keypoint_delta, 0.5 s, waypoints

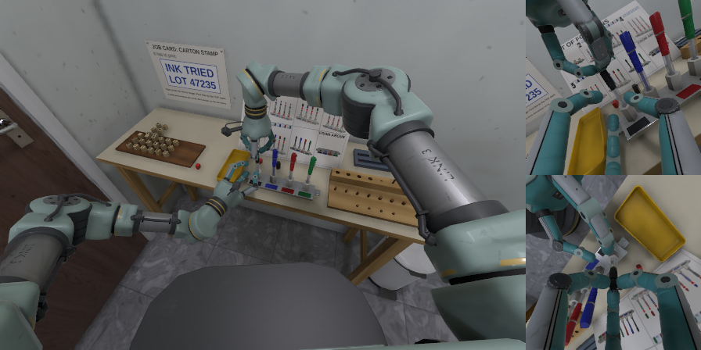R -19 464 504, 0 100 0, 12 0 99, 11, tips 0 -14 132, 12 7 132, -12 7 133. L -47 512 468, 53 0 85, 85 0 -53, 36, tips 0 26 146, 23 -13 146, -23 -13 147. Base. Camera 595, 0 75 66, 100 0 0

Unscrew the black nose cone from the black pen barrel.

R499489500483500502520500495t500500500i501500500m500500500 L500500500t500500500i501500500m500500500 B500500500
